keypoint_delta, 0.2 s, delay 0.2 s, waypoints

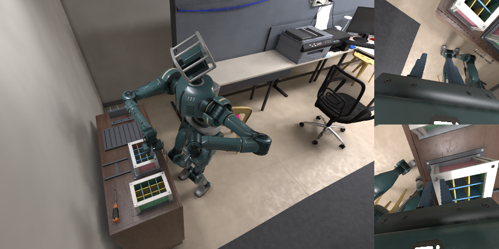R -210 1044 724, 1 100 -2, -93 0 -38, 16. L 28 897 557, 0 100 0, -67 0 75, 44. Base. Camera 1975, 0 72 69, 100 1 0

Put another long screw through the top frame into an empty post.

R457482570506500503496500499 L499499501 B500501500
